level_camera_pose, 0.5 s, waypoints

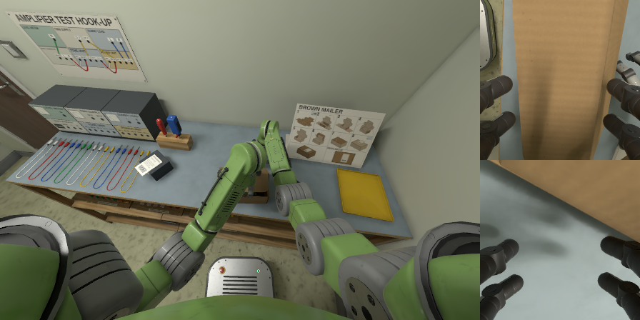R 56 730 503, -28 96 0, -83 -24 -50, 70, tips 18 -43 145, 18 43 146, -18 43 145, -18 -43 145. L 20 580 311, 0 97 25, 0 -25 97, 82, tips 18 48 147, 18 -50 147, -18 -50 147, -18 50 147. Base. Camera 781, 0 81 58, 100 0 0
R514683376472596500417476450070t500500500i500500500m500500500r500500500 L505645328500597525500475597082t500500500i500500500m500500500r500500500 B500500500

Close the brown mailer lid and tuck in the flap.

Ri500499500 L505641334500599510500490599040t500481498i500538493m500538493r500462493
